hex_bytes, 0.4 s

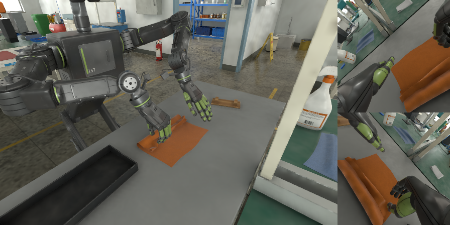R -48 417 516, -14 98 11, 95 17 -28, 21, tips 15 29 124, 21 65 125, 4 65 125, -12 65 122, -28 67 109. L 76 418 671, -14 98 12, -77 -19 62, 26, tips 57 -103 74, 26 -140 101, 4 -149 106, -18 -143 99, -40 -121 86. Base. Camera 1286, -1 53 85, 100 1 0

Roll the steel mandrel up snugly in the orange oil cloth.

7257D07D17A27DF885B787FF7DE7FE7FE8228008008298017FD83980080083D8008A188A8D29917EC7F7B228008008007F87EE7F0800800800800800800800800800800800800
